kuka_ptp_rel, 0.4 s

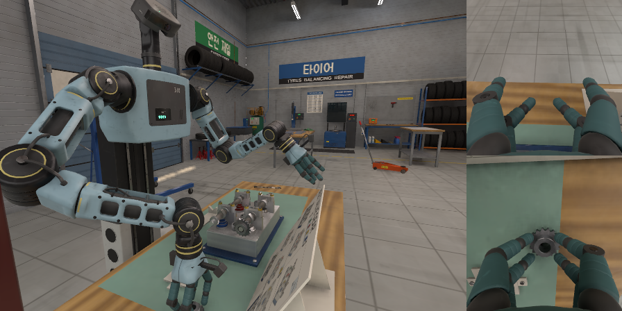R joints 16 51 -51 100 46 -72 131, 371 -266 27, 0 0 -100, 0 -100 0, 30, tips 18 -23 131, 19 23 131, -19 23 131, -19 -23 131. L joints 18 20 -21 107 6 -76 117, 593 203 245, 70 3 -71, 2 -100 -2, 112, tips 19 66 131, 19 -66 131, -19 -22 132, -19 23 131. Torso joints 866. Base. Camera 666 -664 463, -41 89 -17, 91 42 -1

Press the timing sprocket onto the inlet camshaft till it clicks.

R: PTP_REL {A1 -0.11, A2 -0.15, A3 -0.06, A4 -0.29, A5 -0.15, A6 0.24, A7 -0.07}
R: GRIP(28.7)
R: SET_thumb({thumb_x 0.0, thumb_y 3.0, thumb_z 0.0})
R: SET_index({index_x 0.0, index_y -2.6, index_z 0.0})
R: SET_middle({middle_x 0.0, middle_y -2.5, middle_z -0.2})
R: SET_ring({ring_x 0.0, ring_y 2.7, ring_z -0.1})
